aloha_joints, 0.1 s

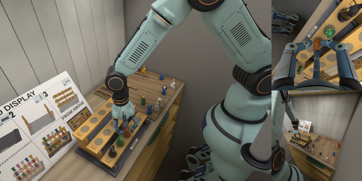R joints -35 35 104 2 42 22, 369 288 99, -13 1 -99, 97 19 -12, 27, tips 0 -22 147, 19 11 146, -19 11 146. Torso joints 309. Base. Camera 118 630 643, 40 -67 -62, -86 -51 0
[-0.608, 0.609, 1.818, 0.039, 0.738, 0.385, 0.19, 0.000, -0.022, 0.147, 0.019, 0.011, 0.146, -0.019, 0.011, 0.146, 0.309, 0.000, 0.000, 0.000]

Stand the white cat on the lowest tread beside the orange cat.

[-0.598, 0.543, 1.812, 0.038, 0.807, 0.386, 0.19, 0.000, -0.022, 0.147, 0.018, 0.010, 0.146, -0.019, 0.011, 0.146, 0.309, 0.000, 0.000, 0.000]
